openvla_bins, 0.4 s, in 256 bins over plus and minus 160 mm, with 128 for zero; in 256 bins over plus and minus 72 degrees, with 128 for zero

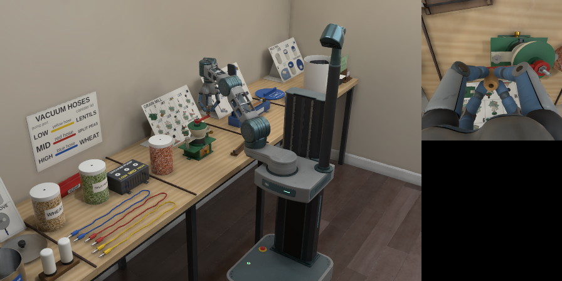R -13 -182 2682, -2 92 38, -99 4 -14, 20, tips 0 -20 157, 18 0 157, 0 19 157, -21 0 157. Base. Camera 1280, -1 -89 -45

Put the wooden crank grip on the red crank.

128 135 131 128 128 128 8 128 128 128 128 128 128 128 128 128 128 128 128 128 128 128
